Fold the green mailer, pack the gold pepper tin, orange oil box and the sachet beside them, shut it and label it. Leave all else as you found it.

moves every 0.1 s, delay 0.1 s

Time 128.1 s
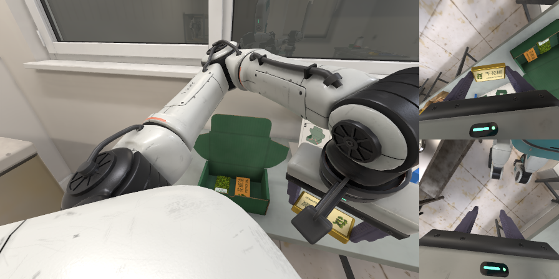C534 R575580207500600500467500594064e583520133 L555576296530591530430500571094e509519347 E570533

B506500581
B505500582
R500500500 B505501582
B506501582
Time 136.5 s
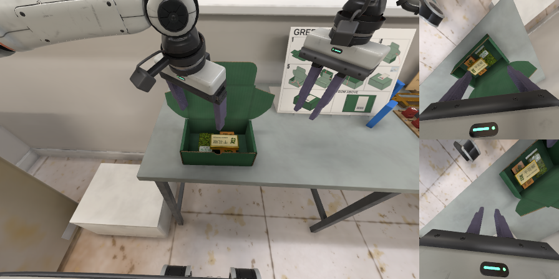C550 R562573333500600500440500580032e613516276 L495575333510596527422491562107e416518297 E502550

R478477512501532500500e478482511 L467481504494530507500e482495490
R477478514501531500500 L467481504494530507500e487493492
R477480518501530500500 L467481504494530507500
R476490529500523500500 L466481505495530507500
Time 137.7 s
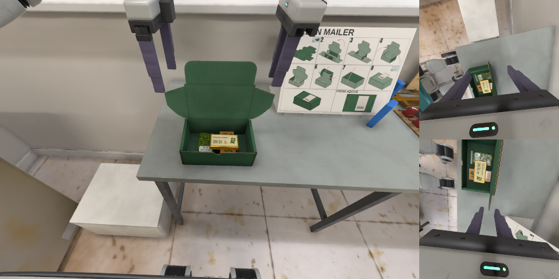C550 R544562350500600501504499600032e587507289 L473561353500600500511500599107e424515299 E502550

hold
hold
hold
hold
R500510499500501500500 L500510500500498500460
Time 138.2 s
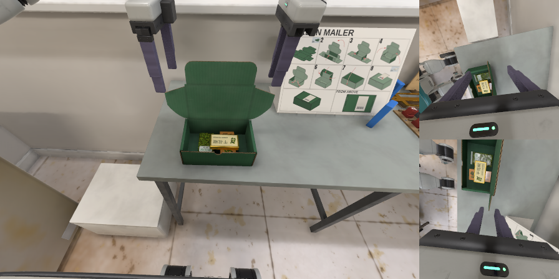C550 R544561350500600501505499600032e587508290 L473561354500600501511499599107e425514299 E502550

R500520499 L499520499499496500460
R499524500499501500500 L499524498499496500460
R499523500499502500500 L499524498500496500500
R499523500 L499523499500496500460
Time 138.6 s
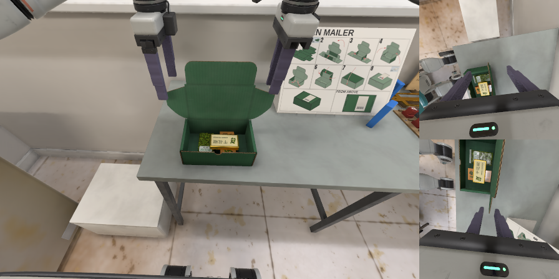C550 R544568350500600500506500600032e588511290 L473568353500600500507500600093e423518299 E502550

R499521500500501501500 L499521499499496500460
R500513500500501501500 L500513499
L500504499
hold
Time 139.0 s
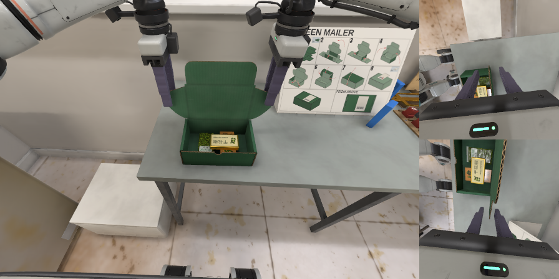C550 R544577350500600500508500600032e590514291 L472577353500600499501500600049e421522299 E502550

hold
hold
hold
R500500500500500500468 L500500500500500500468
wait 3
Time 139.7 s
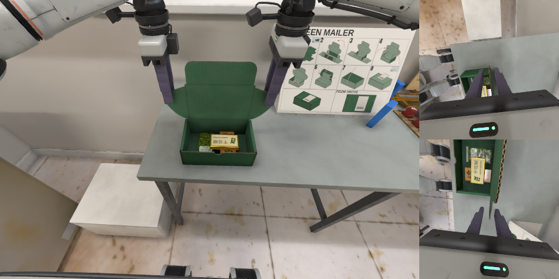C550 R544577350500600500508500600032e590514291 L472577353500600500502500600032e420522300 E502550

hold
hold
hold
hold
R499500498500505500500 L500500498500494500500
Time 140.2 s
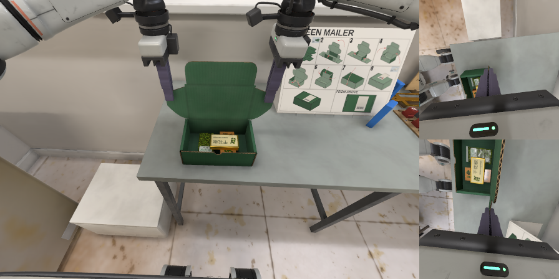C550 R544577350500600500508500600002e590514291 L472577353500600500502500600002e420522300 E502550

R498500494500515500500 L500500493500483500500e496496499
R497500490500523500500 L502500490499474501500
R496500489500528500500e504493496 L503500488499470501500
R494500489500531500500e504491495 L505500487500469501500
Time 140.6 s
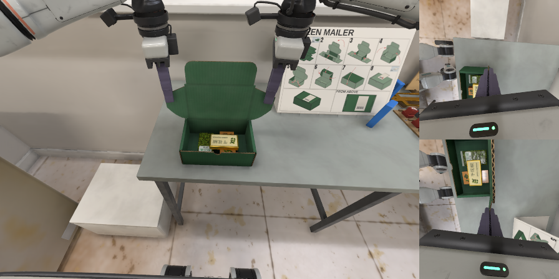C550 R543577348500600500528500596002e591514290 L473577350500600500479500598002e418521299 E502550

R493500488501532500500 L506500487501468500500
R492501489502532500500 L508501488501468500500
R491501489502532501500 L509501489501468500500
R489501491502532501500 L509501490501468499500
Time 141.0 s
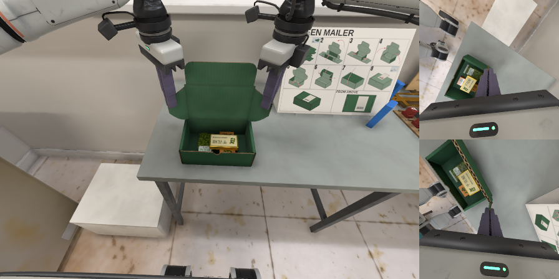C550 R541577343500600502570499572002e593510288 L475577345500600503435498576002e416521298 E502550

R488501492502532501500 L510501491501469499500e502496500
R488502493503532502500 L511501492502469499500e502494499
R488503493505531502500 L512502492504468498500e500496499
R489504492508529503500 L511504491507470497500e496497498
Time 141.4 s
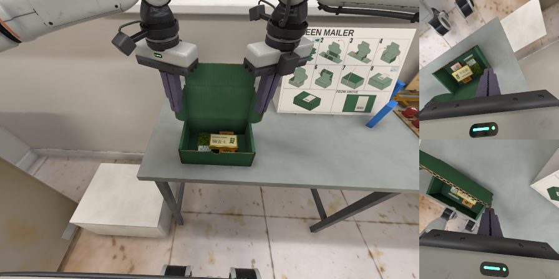C550 R535577338500600507597498524002e593507286 L480578340500600508405497532002e415519297 E502550

R490506491511526504500 L509506490510474496500e491497496
R493509490517518503500 L506509489515482496500
R498514488522509501500 L501513488521491498500
R500517487526503500500 L498517486524497499500
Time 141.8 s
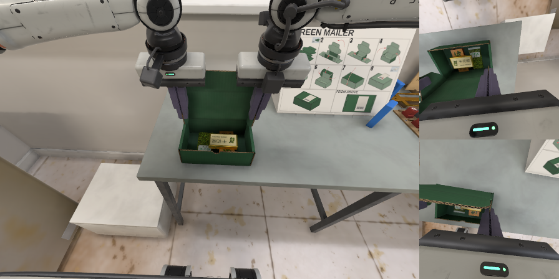C550 R531580335501597524600500494002e596503283 L484580337501597525400501501002e412518296 E502550

R502521486528501499500 L498520487526499500500
R502523488528501498500 L497523489527499500500
R502524491528501499500 L497524491528499500500
R501519494522501500500e476521522 L498518494521499499500
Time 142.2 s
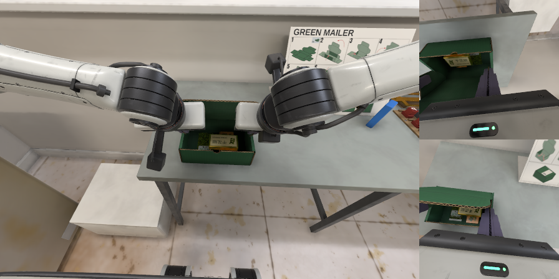C550 R531590329503575566600502493002e594505286 L484590331503574567400503501002e410524296 E502550

R500509497510501501500e486510511 L499508498509499499500
L499502500501499500500
hold
hold
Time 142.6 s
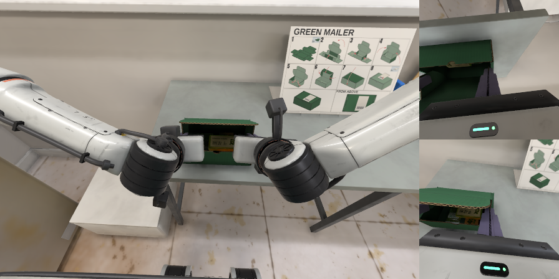C550 R531593328502564577600504493002e590507288 L484593329503564577400504501002e413527298 E502550

R502501500500500500530 L499500501500499500500
hold
hold
hold
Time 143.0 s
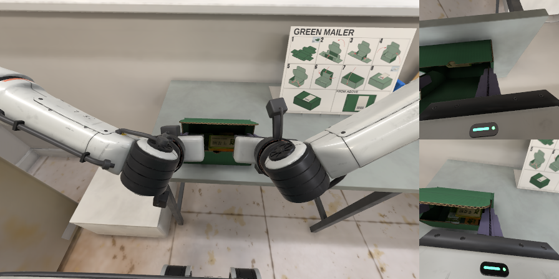C550 R531593327502564577600504494002e590507288 L484593329503564577400504501002e413527298 E502550

hold
hold
R500500501
hold
R500496496497500500500
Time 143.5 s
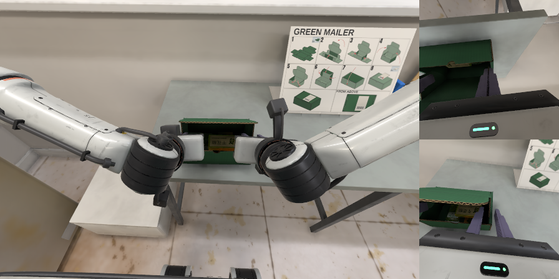C550 R531593327502564577600504493032e590508288 L483593329503565576400504500002e413527298 E502550

R500490489491500500500
R507484483483501500500
R520480479477501500500
R527481484474499502500
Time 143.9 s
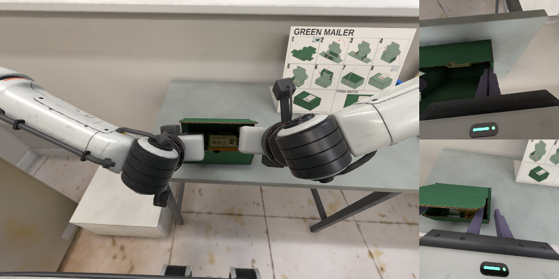C550 R534588322503577563600502492032e596502283 L484593329503565576400504500002e413527298 E502550

R529485496475497506500
R521489509476495510500
R506493518477492514500
R495495523478491517500
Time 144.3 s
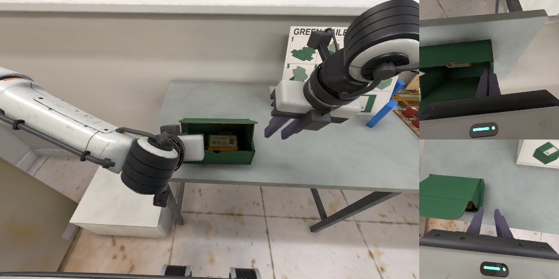C550 R543581322490595531599512496032e615503268 L483593329503565576400504500002e412527298 E502550

R492495525479492518500
R491494524480492517500
R491494523480492517500
R490494522482492516500
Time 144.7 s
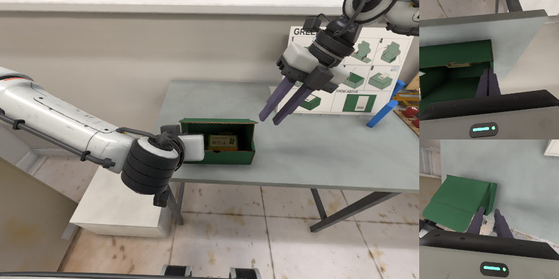C550 R540579332463593496593537500032e613512275 L483593329503565576400504500002e413527298 E502550

R486494521484493514500
R481494519486494512500
R471497513490496509500
R458500506496499505500
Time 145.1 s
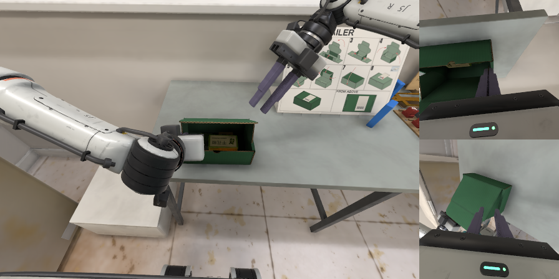C550 R532576341447579470583556498032e597522289 L483593329503565576400504500002e413527298 E502550

R460506498499500501500
R472513491 L500500500
R485513491e505499497
R495506496
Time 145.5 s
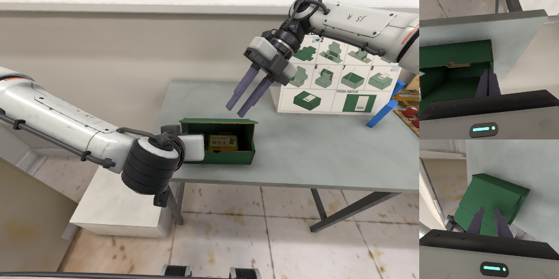C550 R517580339445577467582557497032e588525294 L483593329503565576400504500002e413527298 E502550

hold
hold
L500500500500500500530
hold
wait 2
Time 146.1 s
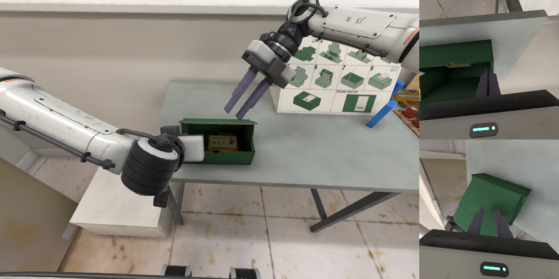C550 R517580338445577467582557497032e588525294 L483593329503564577400504500002e413527298 E502550

hold
hold
L500498499499500500500
L500493492493500500500e496488497
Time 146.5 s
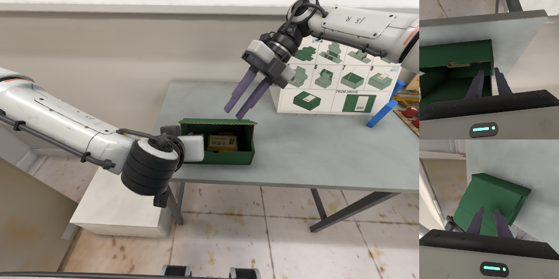C550 R517581338445577467582557497032e588525294 L483593329503565576400504500032e413527298 E502550

L496486484486500500500
L482481480479500501500
L470479481473500501500
L469480484470500497500
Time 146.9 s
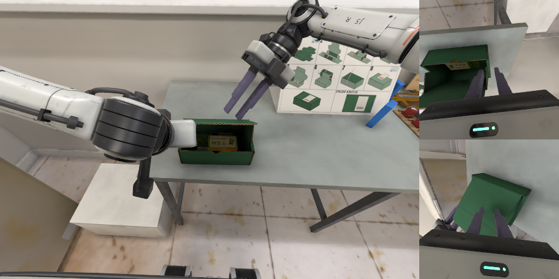C550 R517581338445577467582557497032e588525294 L476585321501584554400502499032e401519290 E502550

R500503498 L476482486470501493500
R500510493 L489484486470501490500
R500518488 L500485485469501488500
R500521489 L506484484469501488500
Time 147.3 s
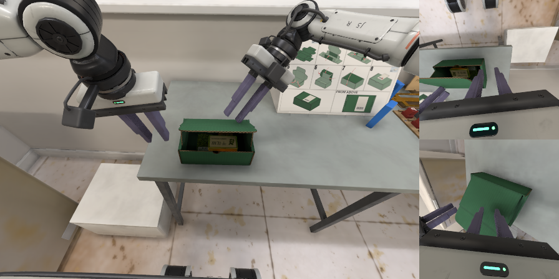C550 R517583336445577468582557497032e590525293 L470579316512598516401513497032e390519283 E502550

R500514495 L507483483470501488500
R501492512501501500500 L509482483470501488500e508506508
R501477529502502502500 L513482484471500488500
R499491540506504506500 L526483487474500489500
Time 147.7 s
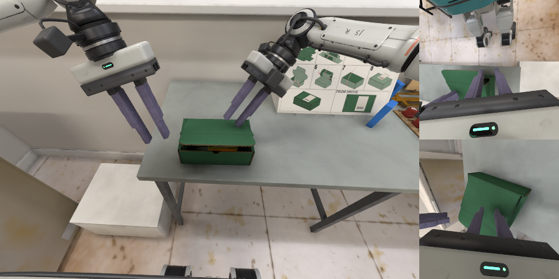C550 R517584338444577469581558497032e591527293 L473571309530591471405528489032e392522284 E502550

R497517543509507509500 L539486491479501491500
R495533540510508510500 L550492497488501496500
R490538533509507509500 L555498501
R480541517 L557500502e544495519
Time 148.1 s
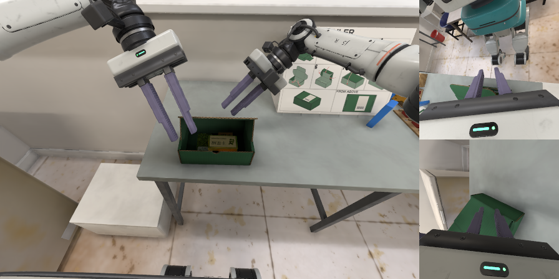C550 R515592355432572483573568497032e585534295 L492566305538577449408534482032e404526294 E502550

R475539504501501502500 L552501503e540495514
R483524499500500501500 L530501502e523497507
L509501501
hold
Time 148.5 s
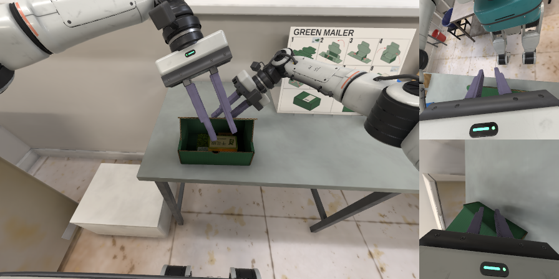C550 R507605357430569486570571498032e578544297 L509566306538577449408534482032e421525300 E502550

hold
hold
R499501500 L499501502
R496502497498498500500 L497504508500499500500
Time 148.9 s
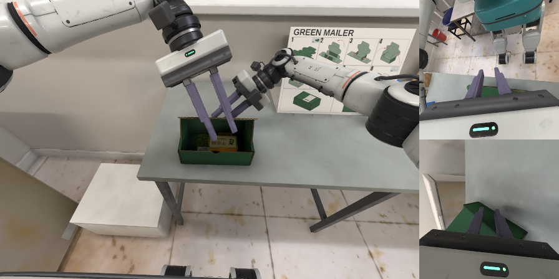C550 R507605358430570486571571498032e578544297 L509566306538577449408534482032e420525300 E502550

R493504493497496500500 L495507514
R495503495 L496507511
L499507505502500500500
L499515496508502504500
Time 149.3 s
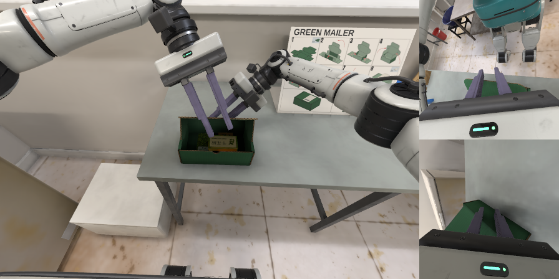C550 R505606356430569482571571498032e574545298 L508568310539577449408534481032e421526300 E502550

L498525491514504508500
L497527493515505510500
L497526498513505511500
L497526504512504511500e512489501
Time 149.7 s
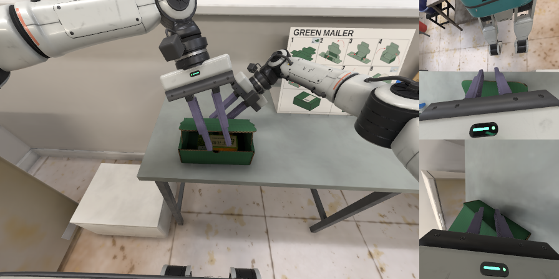C550 R506605357430569483571571498032e574545298 L507577307527589463404526493032e420524300 E502550

L497526507512503511500
L496524511512502510500
L497523514510502510500
L497519515509501509500
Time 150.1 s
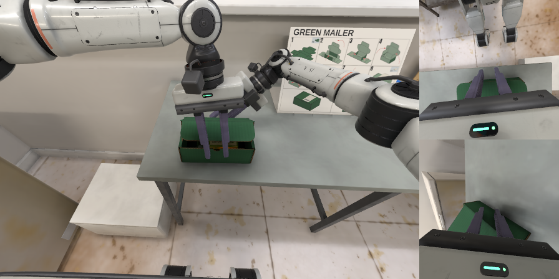C550 R506605357430569483571571498032e574545298 L506587309511597478401511501032e426520300 E502550

L498515514509501508500
L499511515508501506500
R499501497 L499509515507500504500
R499501497499499500500 L499509514508500502500
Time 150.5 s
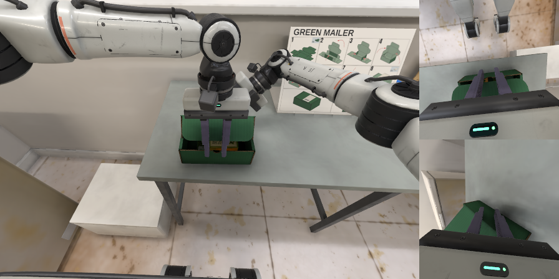C550 R506605356430569483571571498032e574545298 L505593314500599489400501503032e432518301 E502550

L500511511508500500500
L500512507
L500512502500500500500
L500507501
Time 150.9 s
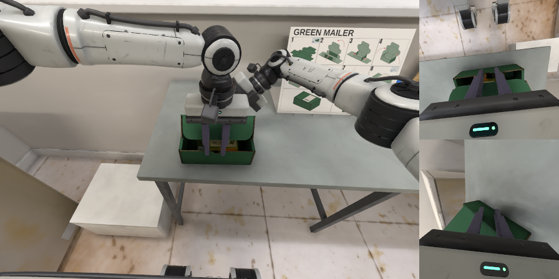C550 R505606356430569482571571498032e574545298 L505598318500600497400500503032e433519301 E502550

L500505500
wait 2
R509484505501501500500
R518467509502502499500
R519459501500500496500
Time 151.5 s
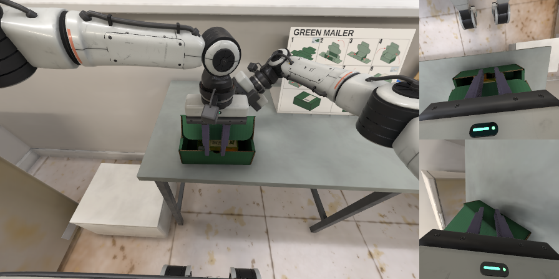C550 R508601358430570484571571498032e578541297 L505598318500600497400500503032e433520302 E502550

R514460488496497494500
R511462478493494492500
R509467472491493491500
R506481467492494493500
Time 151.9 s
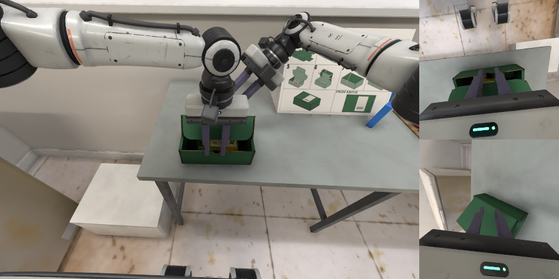C550 R514585353437574478577564498032e581532297 L505598318500600497400500503032e433520302 E502550

R504497465494495495500e518486493
R502507474e517494494 Le501499500
R500512483
R500515487498499500500
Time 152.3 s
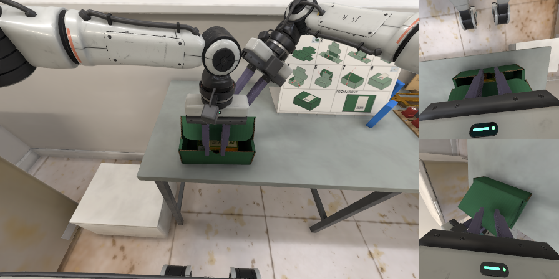C550 R516580340445577469582558498032e587525294 L505597318500600497400500503032e433519302 E502550

R499514490
R499512493
R500511494
R500508496 L500501499
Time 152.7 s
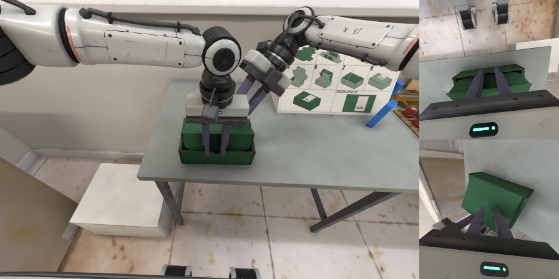C550 R516585336445577468582558498032e591527293 L505598318500600497400500503032e433519301 E502550

R500508496 L499496497
R499506498 L498492491
R499505498 L494488485
R499507498 L480481486
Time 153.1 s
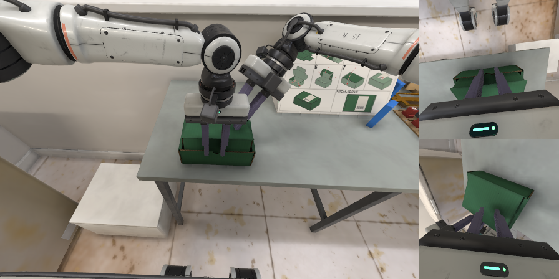C550 R516587335445577467582558498032e591528293 L505596316500600497400500503032e432518301 E502550

R499510498 L465475493
R499511498 L458477507500500500500e462488487
R499511499 L457482521501500500500
R500512499 L457484527501500500500
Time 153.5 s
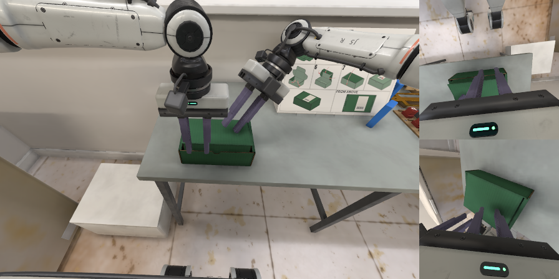C550 R516590334445577467582557498032e592529293 L492587314500600498400500503032e419513297 E502550

R500512499 L460485527502499500500
R500509500 L476491517
R499502500 L493497505500500501500
R499488500 L500500500
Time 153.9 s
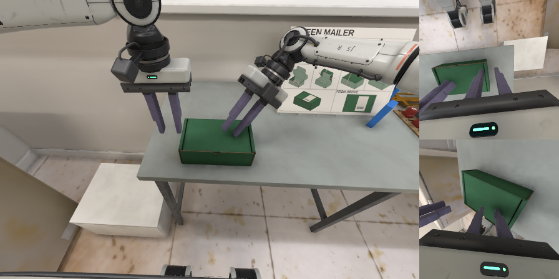C550 R516593334445577467582558498032e592530293 L476580324501600500400501502032e407512292 E502550

R500475500
R500480500
R499493500
hold
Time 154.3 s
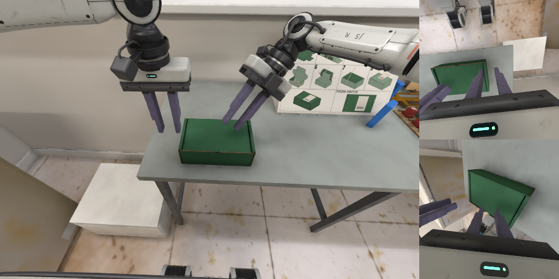C550 R516586334445577467582557498032e593527292 L476580324500600500400500502032e408512292 E502550

hold
R503477496501500498500 L491495479
R507457490502501496500 L481491459e472492481
R516463475505502491500 L477488452e469491477
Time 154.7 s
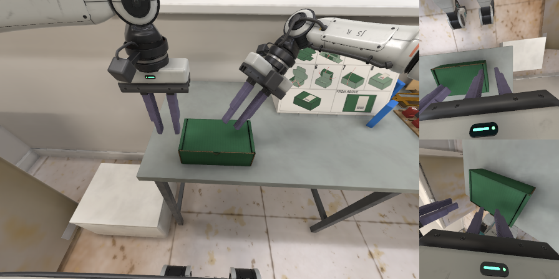C550 R516583333446578467582557498032e593525291 L474580320500600500400500502032e405512290 E502550

R526484462508502485500 L478489453e472495477
R531496456509503482500 L479490453e473497476
R532500453509503481500e527469466 L479490454e475497475
R533502452509503481500 L486493470
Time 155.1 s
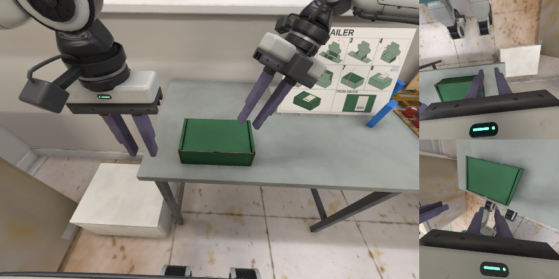C550 R526572318462590479592539500032e606510280 L465575300500600501400500502032e392509280 E502550

R534503452509503480500 L494498489
R535503452509503480500
R533501454509503481500 L500500500
R522500471505502488500
